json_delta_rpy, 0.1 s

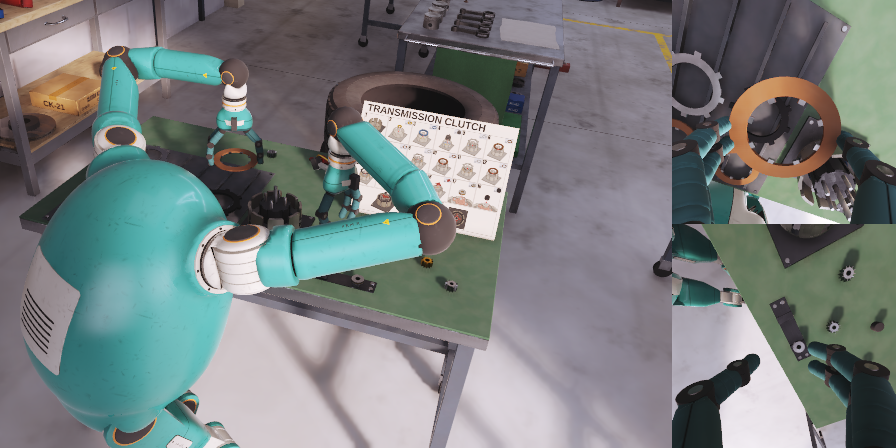R 380 -152 170, 1 0 -100, 99 13 1, 52, tips 0 -35 145, 12 34 146, -12 35 147. L 399 257 134, 0 0 -100, 80 -60 0, 110, tips 0 66 146, 12 -62 146, -12 -61 147. Base. Camera -438 -933 945, 59 57 -57, 73 -68 8

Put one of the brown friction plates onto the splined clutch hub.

{"left": {"position": {"x": -0.2, "y": -22.6, "z": 7.6}, "grip": 0.75}}
